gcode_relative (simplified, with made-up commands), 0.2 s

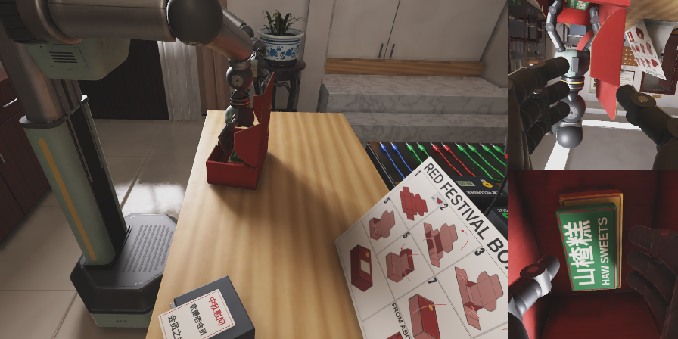R 486 -57 77, 0 0 -100, -98 19 0, 61, tips 0 -40 145, 23 39 146, 0 38 146, -23 38 146. L 537 190 201, -3 -95 -31, 100 -3 -1, 41, tips 0 30 145, 23 -29 147, 0 -29 147, -23 -29 147. Base. Camera 517 -899 586, 2 81 -58, 100 0 3

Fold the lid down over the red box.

T1 G91 G1 X-15.8 Y-13.1 Z30.8 A0.0 B0.0 C0.0 S61.9
T2 G91 G1 X0.0 Y0.0 Z0.0 A0.0 B0.0 C0.0 S41.6
